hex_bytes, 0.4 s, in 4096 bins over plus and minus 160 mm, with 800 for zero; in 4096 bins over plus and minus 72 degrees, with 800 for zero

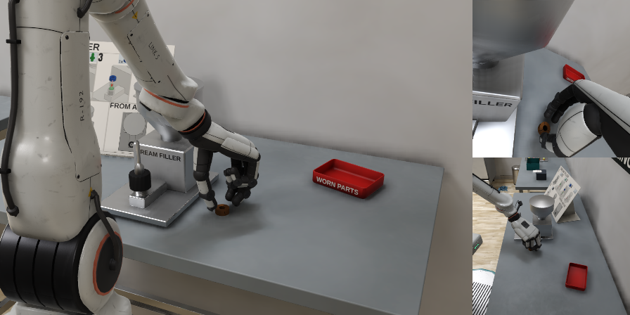R -23 532 999, -1 100 -1, 81 1 59, 32, tips 21 40 176, 33 93 178, 9 93 178, -14 57 94, -30 55 84. Base. Camera 566, 0 40 92, 100 -1 0

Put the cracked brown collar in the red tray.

7FC802881800800800C3C800800800800800800800800800800800800800800800800800800
